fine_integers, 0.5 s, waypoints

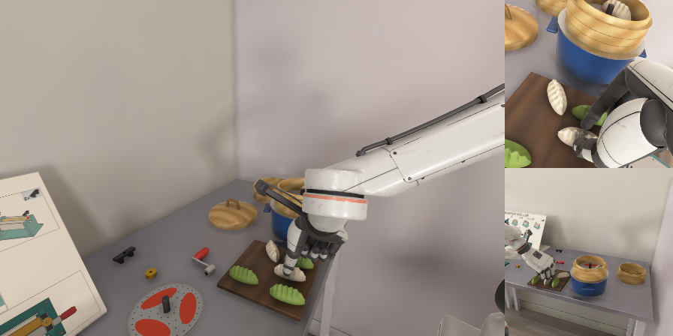R 477 150 50, 28 11 -95, 24 -97 -4, 4, tips 21 48 177, 23 85 179, 9 62 105, -14 57 94, -30 56 85. Base. Camera 228 555 428, 65 -70 -29, -73 -68 0
47666,15035,5040,-30072,-3600,-4492,388,2141,4827,17681,2268,8494,17860,918,6196,10510,-1387,5667,9385,-3036,5572,8483,0,0,0

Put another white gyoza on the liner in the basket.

47667,14992,5004,-30072,-3600,-4533,0,2141,5426,17681,2268,7894,17860,915,6185,10483,-1393,5715,9319,-3013,5582,8481,7,-3,0
